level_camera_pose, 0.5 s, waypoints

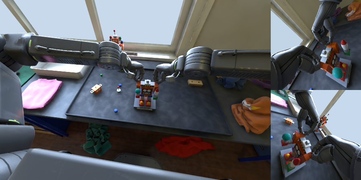R 107 350 329, -11 99 3, -47 -8 88, 5, tips 13 31 104, 20 49 105, 6 49 105, -8 34 55, -18 33 50. L 13 350 341, 12 99 0, -66 8 -74, 5, tips 13 -32 103, 20 -49 105, 5 -49 105, -8 -34 55, -18 -33 49. Base. Camera 555, 0 79 62, 100 0 0
R527587332489599503453492588005t500500500i500500500m500500500r500500500l500500500 L503588335512599500434508426005t500500500i500500500m500500500r500500500l500500500 B500500500

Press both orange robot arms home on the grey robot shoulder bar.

R527590333489599502454493588000t500514494i498493497m499492496r500500497l500500498 L503590336511599499434507425000t502483494i498508497m499510496r500500495l501500497
